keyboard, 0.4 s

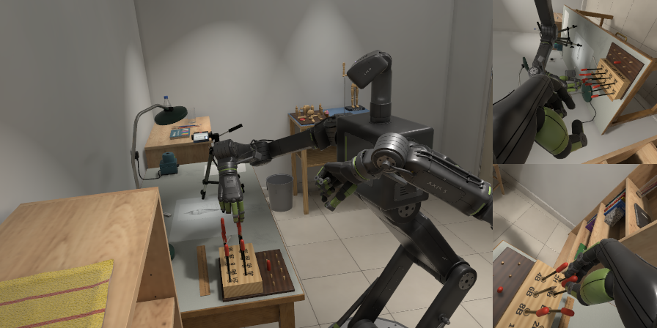R -76 592 1131, 1 100 1, 10 1 -99, 3, tips 15 39 124, 24 56 126, 6 57 125, -10 42 56, -22 42 51. L 148 436 863, -67 74 -4, 4 -2 -100, 10, tips 18 -29 106, 18 -64 108, 7 -44 74, -10 -40 66, -21 -39 60. Base. Camera 837, -3 34 94, 100 8 0

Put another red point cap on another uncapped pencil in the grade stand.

R> d1 f4 w1 x3 index 0 -1 -1 ring 0 2 -1
